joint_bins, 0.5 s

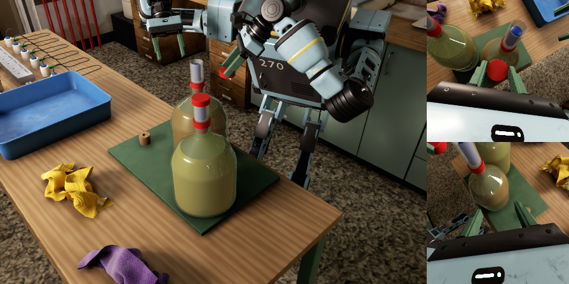R joints 36 82 30 135 -69 81 2, 382 -307 328, 43 48 -77, 74 -68 -1, 70. L joints 113 8 -51 115 -109 99 38, 428 -75 351, 32 -53 -78, -85 -53 1, 46. Torso joints 359. Base. Camera 1325 372 837, -70 -39 -60, -48 88 -2

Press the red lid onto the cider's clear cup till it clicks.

127 126 127 129 126 128 128 162 153 112 128 97 144 121 116 83 131 128 128 128
